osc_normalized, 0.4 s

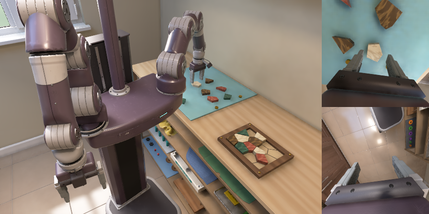R 246 -301 1068, 0 0 -100, 26 96 0, 94. L -167 601 916, 0 0 -100, -12 -99 0, 66. Base. Camera 680 -346 1645, -63 48 -60, 62 78 -2

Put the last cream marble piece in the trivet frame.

[0.000, 0.000, 0.000, 0.000, 0.000, 0.000, -1.00, 0.006, -0.008, -0.001, 0.000, 0.000, 0.000, -0.41, 0.000, 0.000, 0.000]
